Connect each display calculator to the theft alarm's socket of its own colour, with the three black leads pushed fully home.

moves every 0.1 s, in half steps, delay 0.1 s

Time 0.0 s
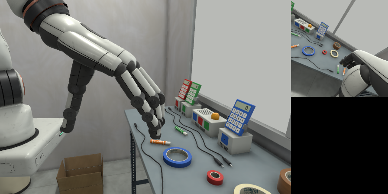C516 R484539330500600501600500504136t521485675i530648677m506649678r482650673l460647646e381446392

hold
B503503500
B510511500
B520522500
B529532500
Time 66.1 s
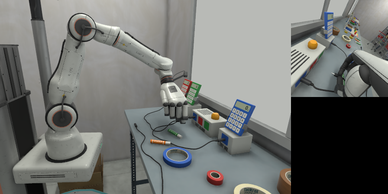C516 R541591447510599502519500402000t523555653i527579656m509564589r486561580l469559573e438486436

hold
hold
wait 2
R500498496
hold
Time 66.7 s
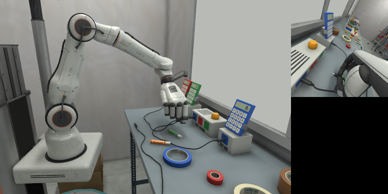C516 R541591447510599502518500402000t524555653i527579656m509564589r486561580l469559573e438486436

hold
hold
R510504502500500498500
R524508505
R540512509500500498500
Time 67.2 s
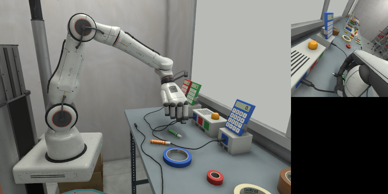C516 R542591447511599502518500402000t524555653i527579656m509564589r486561580l469559573e439486436

R552512512500500496500
R556510512
R550504510
R534500507t507522488
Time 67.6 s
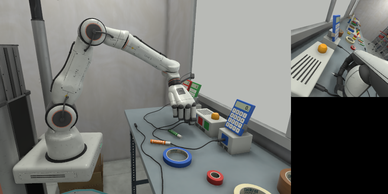C516 R553594450512599502518500402000t524555653i527579656m509564589r486561580l469559573e448490440

R520498503
R512496500
R508498500
R504498500
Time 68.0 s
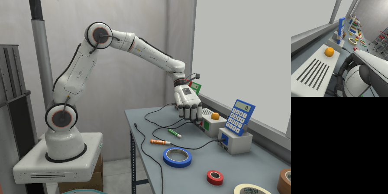C516 R559594451512599502518500402000t524555653i527579656m509564589r486561580l469559573e453493442

hold
hold
hold
R504498502500504500500
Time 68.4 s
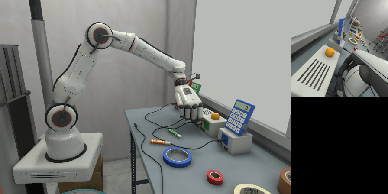C516 R560594451512599502518500402000t524555653i527579656m509564589r486561580l469559573e453493442

R506498504500506500500
R510498504500506500500
R514496504500508498500
R512498504500508500500
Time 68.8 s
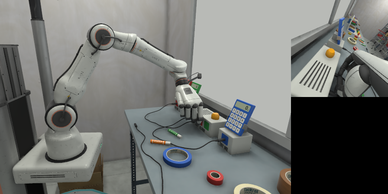C516 R561594452513599501514500401000t523555653i527579656m509564589r486561580l469559573e455494443

R514498504500508500500
R516498503500506500500
R518498503500504498500t505522487
R512498502500504500500
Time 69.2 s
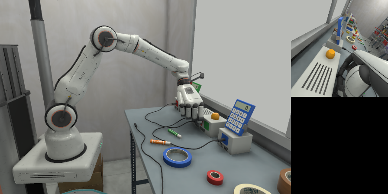C516 R563594452513599501508500400000t522556653i527580656m509564589r486561580l469559573e458496444

hold
hold
R504498500500492500500
R500500498500486500500
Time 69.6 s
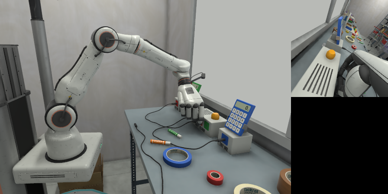C516 R563594452513599502509500400000t521556653i526580656m509564589r486561580l469559573e458496444

R496500496498486500500
R494500496498488500500
hold
hold
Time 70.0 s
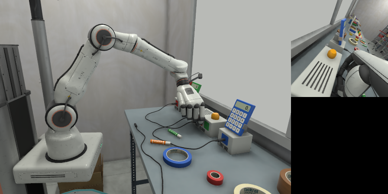C516 R562594452513599502517500401000t523555653i527579656m509564589r486561580l469559573e455494443

R498500498t504517491i503483490
R500500500t501506497i501494497
Rt500499500i501500500
Rt500499500i500501500
Rt500498500i500502500
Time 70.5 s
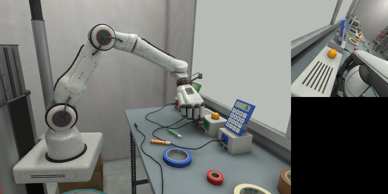C516 R562594452512599502517500401000t522555653i526580656m509564589r486561580l469559573e455494443

R498498498t500498500
R494488498t501494500i500505500m500499502r500499502l500499502
R486474494t502493501i499505500m500499508r500496504l500498505
R465462483500494500500m500499508r500497508
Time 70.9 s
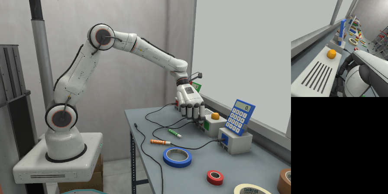C516 R562593452512599502517500401002t523550653i526584656m509563591r486560581l469558574e455494443

R445460472500488500500t501498501i499501500m500500509r500499506l501498508
R431480458500482500500m500500508r500500504
R424506448500478502500m500500507r500500503l501499506
R422520447500474504500m500500503r500500503l501500503
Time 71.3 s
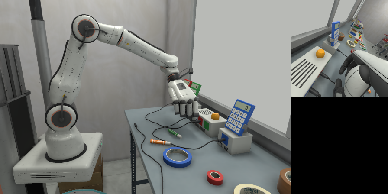C516 R549588445512599503528500404006t524547654i525587656m509562602r486557588l469556582e441487436

R422522447498474502500m500500502r500500503
R422530449498476502500r500500503
R432536452498478502500r500500503
R453544468498486502500
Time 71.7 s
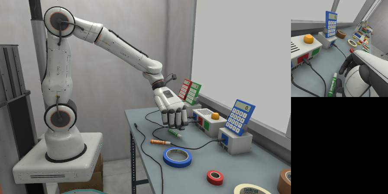C516 R531595432510599505548500412006t524547655i525587656m509562605r486557592l470556584e419482426

R475544483498494502500
R492534494
R498522498500500500500
R500510500
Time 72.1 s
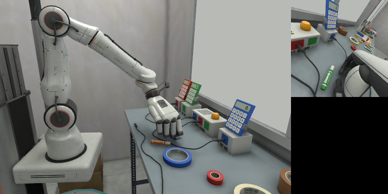C516 R528602430509599505551500414006t524547655i525587656m509562605r486557593l470556584e419482426

hold
hold
hold
R506500504
R512500510500502500500
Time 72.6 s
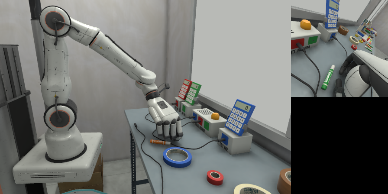C516 R528603430509599505551500414006t524547655i525587656m509562605r486557593l470556584e419482426

R519500515500504500500
R523500519500504500500
R525500519500504500500
R525498519500504500500
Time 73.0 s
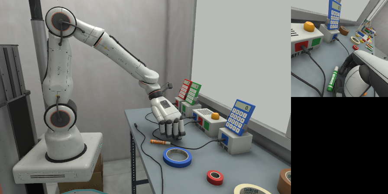C516 R532604434509599505549500413006t524547655i525587656m509562605r486557593l470556584e426483429

R521498517500504500500
R514498512
R506494506502498500500
R500488500502492498500
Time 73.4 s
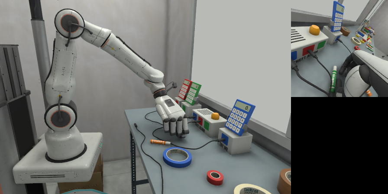C516 R536603437509600504546500411006t524547655i525587656m509562605r486557593l470556584e430483431

R494476494500486498500
R492466492500480500500
R492462492500476500500
R494466492500478500500
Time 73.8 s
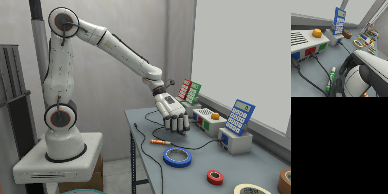C516 R536599437508599506555500417006t524547655i525587656m509562605r486557593l470556584e424482428

R496474494500484500500
R496484498500490500500
R498492498500496500500
hold
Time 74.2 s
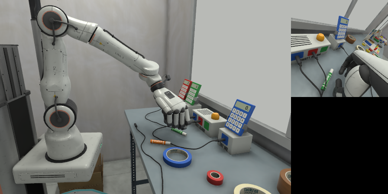C516 R535593436507600507566500425006t524547655i525587656m509562605r486557593l470556584e417482425

hold
hold
hold
B499500500
B492503500
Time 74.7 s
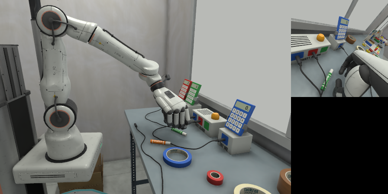C516 R535593436507600507566500425006t524547655i525587656m509562605r486557593l470556584e417482425

B478509500
B464515500
B455519499
B454519499
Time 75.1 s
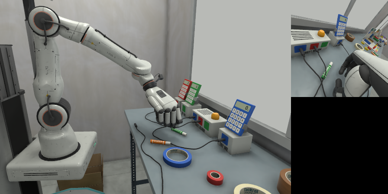C516 R521593441507600507566500425006t524547655i525587656m509562605r486557593l470556584e403482430

B459517500
B469513500
B484507500
hold
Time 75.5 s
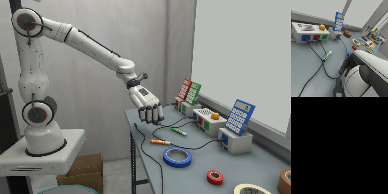C516 R506593446508599506566500425006t524547655i525587656m509562605r486557593l470556584e390482435

R504502498
hold
hold
hold
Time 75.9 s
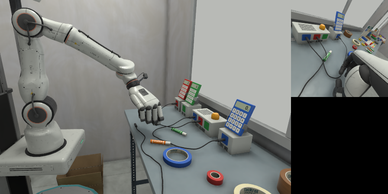C516 R507593446507600507566500425006t524547655i525587656m509562605r486557593l470556584e389482436

R496500500500496500500
R494500500500490500500
R488498502500482500500
R482498505500476500500
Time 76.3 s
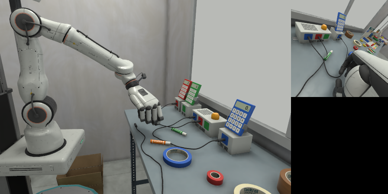C516 R506593446507600507572500430006t524547655i525587656m509562605r486557593l470556584e386481435

R478500505500470498500
R478500505500466498500
R478500505502466500500
R478500505502466500500
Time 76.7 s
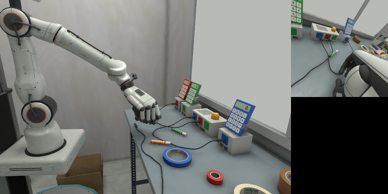C516 R502593448506600508585499447006t524547655i525587656m509562605r486557593l470556584e380482433

R478500505500466500500
R476500507500466500500
R478500505500466500500
R478500505502466500500
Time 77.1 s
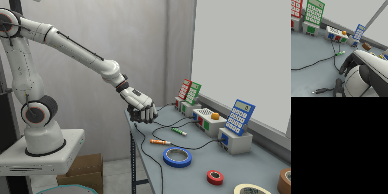C516 R496594449503600509596500471006t524547655i525587656m509562605r486557593l470556584e372483432

R480500505502468502500
R482500505500472500500
R482500505500472500500
R480502505502472502500
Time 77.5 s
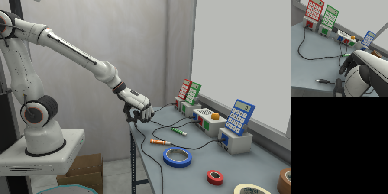C516 R492594451501600509600500495006t524547655i525587656m509562605r486557593l470556584e367483433

R482502505502472502500
R482500507502472500500
R484500505502474500500
R488500502500482500500
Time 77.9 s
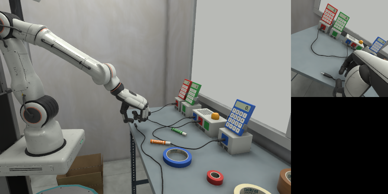C516 R488594452499600510599500516006t524547655i525587656m509562605r486557593l470556584e365484434

R494500502500488502500
hold
hold
hold
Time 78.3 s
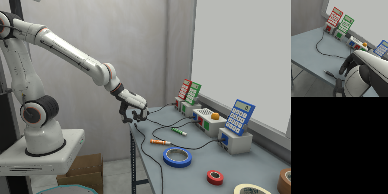C516 R487594452497599510597500524006t524547655i525587656m509562605r486557593l470556584e366484435

hold
hold
R500500500
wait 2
R500504510500502500500
R503512520
R505524530500504498500
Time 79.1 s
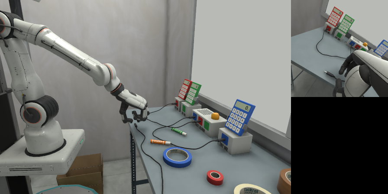C516 R487595454497599510597500523006t524547655i525587656m509562605r486557593l470556584e366484435

R505532536502506498500
R503534526
R500530512500502500500
R500520502
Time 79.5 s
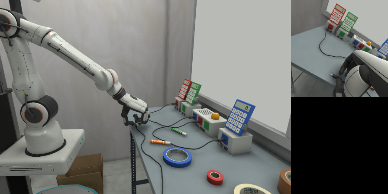C516 R488602460498599510598500520006t524547655i525587656m509562605r486557593l470556584e371483433

R498512500
hold
R498504500
Rt500499501i500500501
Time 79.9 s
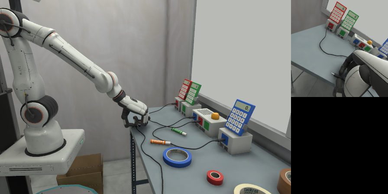C516 R488604460498599510598500520005t524547654i525587656m509562605r486557593l470556584e373482433

hold
Rt500501501i500498501
Rt500504501i500496501
R498506500i500495500
Rt500504500i500495500
Rt500503500i500496500
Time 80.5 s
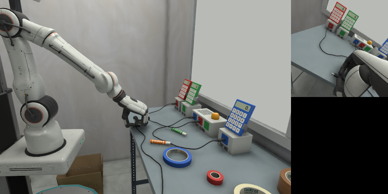C516 R489604460498599510598500520000t524551654i526582656m509562605r486557593l470556584e373482433

Rt500498501i500499501
Rt501506497i501493497m500500498r500500498l500500499
Rt502516492i503484491m500500495r500500496l500500496
Rt503523487i505478486r500500496l501500496
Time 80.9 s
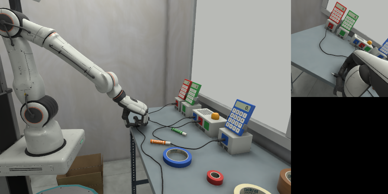C516 R489604460498599510598500520000t525552653i526579656m509562604r486557592l470556584e374482433

Rm500500495r500500496l501501496
R498502500500502500500t504523488i505478487m500500496r500500496l501501496
R500488500502504500500m500500496r500500496
R502468500502508500500m500500496r500501496l500501497
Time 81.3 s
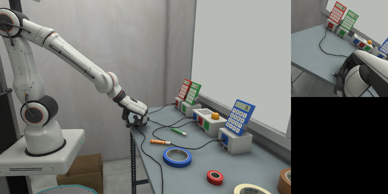C516 R488604460498599510598500518000t525554653i526578655m510562598r486557587l470557578e374482433

R510446498500514500500m500500496r500501496l500501497
R514434498500520500500m500500496r499501496l500501497
R518422495500524502500m500500496r499501496l500501497
R526406493500528502500
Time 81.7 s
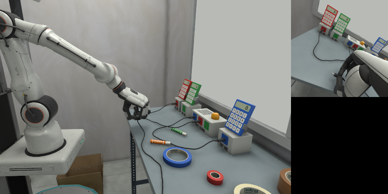C516 R491592460500599511600499506000t525554653i526578656m510562593r486558582l470558574e367483432

R534396491498532500500m500501497r500502498l500501498
R538396491498532500500
R542398491500532500500
R548402488500532502500m500501500r499502499
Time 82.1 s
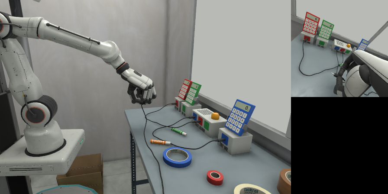C516 R498571458502599511598500483000t525554653i526578656m510563589r486560580l469559572e364484430

R554404488498532502500
R558408490498530500500
R562412492500530500500
R568416496500530500500
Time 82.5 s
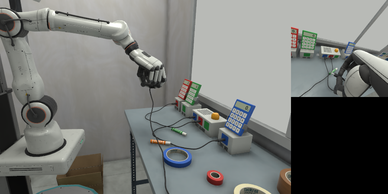C516 R510550456505599510591500459000t525554653i526578656m510564589r485561579l469559572e373482431

R569434514500530500500
R565462540500532500500
R552504562498534500500
R531548573498534500500
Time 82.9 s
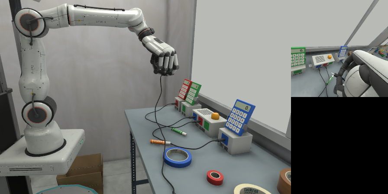C516 R525538461507599509579500438000t525554653i526578656m510564589r485561579l469559572e391482436

R514578572500534500500
R508590564502534500500
R506592556502534500500
R506596552500534500500
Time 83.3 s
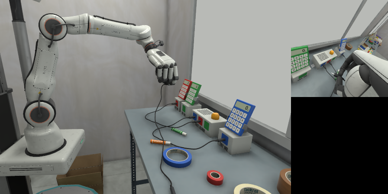C516 R529557477510599506557500418000t525554653i526578656m510564589r485561579l469559572e409486448

R506598548500534500500
R506598544502534500500
R503592540502532500500
R501588536502530502500
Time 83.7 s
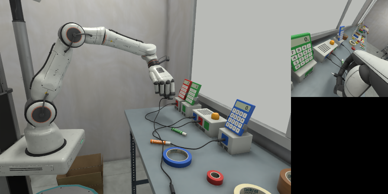C516 R530579487511599503533499406000t525554653i526578656m510564589r485561579l469559572e423494459

R501572528502524502500
R501548518502516500500
R498524510502510500500
hold
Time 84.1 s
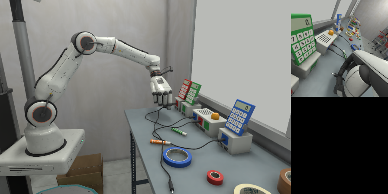C516 R531591492511599502520500402000t525554653i526578656m510564589r485561579l469559572e429499465

hold
R498498498
hold
R506502500
